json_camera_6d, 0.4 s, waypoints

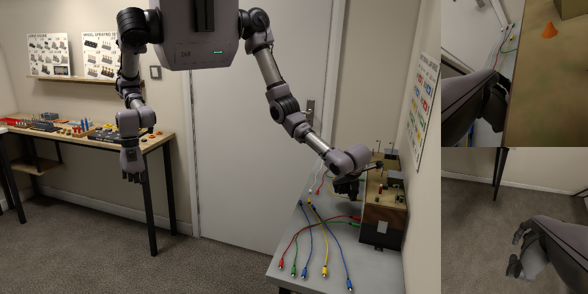R -307 114 1158, -20 67 72, 37 73 -58, 10, tips 15 29 108, 22 64 109, 5 44 74, -11 40 66, -27 38 60. L 489 199 1175, 19 96 19, 10 17 -98, 0, tips 13 -39 108, 21 -52 110, 5 -45 63, -12 -43 56, -28 -40 51. Base. Camera 646, -3 -93 -35
{"right": {"position": [-0.307, 0.114, 1.158], "rotation": [0.908, -0.144, 0.393, 0.366, 0.730, -0.577], "gripper": 0.010, "thumb": [0.015, 0.029, 0.108], "index": [0.022, 0.064, 0.109], "middle": [0.005, 0.044, 0.074], "ring": [-0.011, 0.040, 0.066], "little": [-0.027, 0.038, 0.060]}, "left": {"position": [0.489, 0.199, 1.175], "rotation": [0.978, -0.200, 0.064, 0.099, 0.171, -0.980], "gripper": 0.000, "thumb": [0.013, -0.039, 0.108], "index": [0.021, -0.052, 0.110], "middle": [0.005, -0.045, 0.063], "ring": [-0.012, -0.043, 0.056], "little": [-0.028, -0.040, 0.051]}, "base": [0.000, 0.000, 0.000]}

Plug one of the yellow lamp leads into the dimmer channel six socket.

{"right": {"position": [-0.306, 0.115, 1.158], "rotation": [0.910, -0.145, 0.389, 0.365, 0.726, -0.583], "gripper": 0.010, "thumb": [0.015, 0.029, 0.108], "index": [0.022, 0.064, 0.109], "middle": [0.005, 0.044, 0.074], "ring": [-0.012, 0.040, 0.066], "little": [-0.027, 0.038, 0.060]}, "left": {"position": [0.501, 0.198, 1.166], "rotation": [0.977, -0.205, 0.061, 0.096, 0.166, -0.981], "gripper": 0.001, "thumb": [0.016, -0.047, 0.103], "index": [0.020, -0.041, 0.103], "middle": [0.005, -0.045, 0.063], "ring": [-0.012, -0.043, 0.056], "little": [-0.028, -0.040, 0.051]}, "base": [0.000, 0.000, -0.001]}
